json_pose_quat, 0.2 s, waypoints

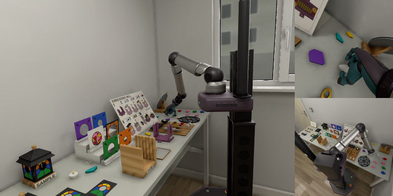R 364 -434 6, 0 -1 -100, 89 -45 0, 27, tips 16 18 107, 16 76 107, 6 44 74, -10 40 66, -21 39 60. Base. Camera 258 1208 485, 18 -97 -18, -98 -17 -6
{"arm": {"position": [0.364, -0.434, 0.006], "rotation": [0.003, 0.851, 0.525, -0.001], "gripper": 0.027, "thumb": [0.016, 0.018, 0.107], "index": [0.016, 0.076, 0.107], "middle": [0.006, 0.044, 0.074], "ring": [-0.010, 0.040, 0.066], "little": [-0.021, 0.039, 0.060]}, "base": [0.000, 0.000, 0.000]}

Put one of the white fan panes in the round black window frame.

{"arm": {"position": [0.364, -0.434, 0.003], "thumb": [0.016, 0.018, 0.106], "middle": [0.006, 0.043, 0.074], "ring": [-0.010, 0.040, 0.067]}}
